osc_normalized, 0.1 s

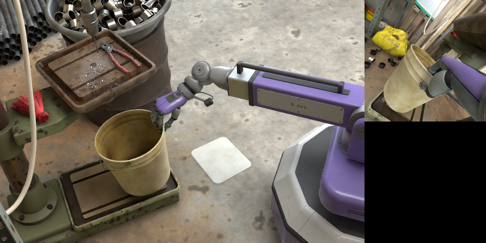R 681 78 323, 22 26 -94, 61 71 34, 0, tips 17 43 121, 23 58 122, 4 54 122, -12 55 119, -27 66 108. Camera 122 1078 1479, 31 -64 -70, -93 -37 -7

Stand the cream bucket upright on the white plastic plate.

[-0.070, -0.133, 0.007, 0.001, 0.001, 0.006, 1.00, 0.000, 0.000, 0.000, 0.000, 0.000, 0.000, 0.000, 0.000, 0.000, 0.000, 0.000, 0.000, 0.000, 0.000, 0.000]
